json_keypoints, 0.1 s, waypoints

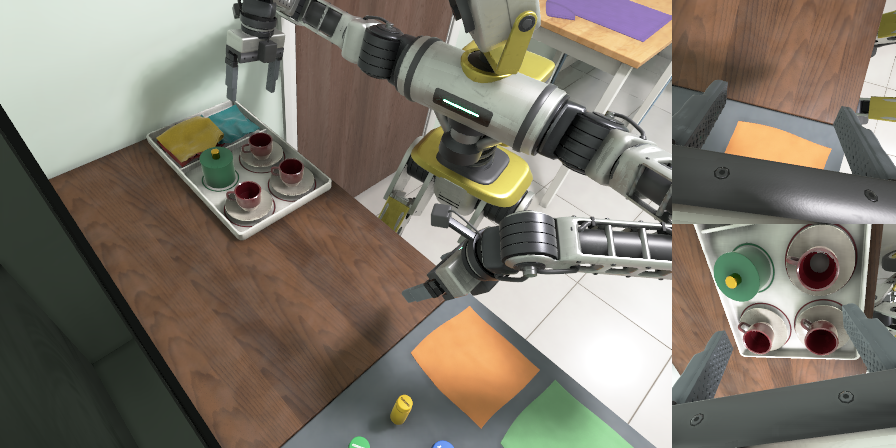R 265 -399 208, 23 -2 -97, -97 8 -23, 95. L 388 128 158, -5 -47 -88, -99 12 -1, 92. Base. Camera 813 236 750, -53 -38 -76, -63 78 5
{"right": {"points": [237.8, -397.1, 325.1, 320.9, -404.3, 221.5, 209.6, -394.5, 195.2]}, "left": {"points": [393.9, 184.3, 263.9, 332.5, 134.9, 157.6, 443.6, 122.0, 158.2]}, "base": [0.0, 0.0, 0.000]}

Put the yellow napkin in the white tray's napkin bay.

{"right": {"points": [242.0, -362.4, 331.2, 328.3, -369.4, 228.2, 210.2, -359.2, 200.5]}, "left": {"points": [388.3, 186.2, 273.9, 321.9, 136.7, 168.1, 442.1, 123.8, 167.7]}, "base": [0.3, 0.0, 0.000]}
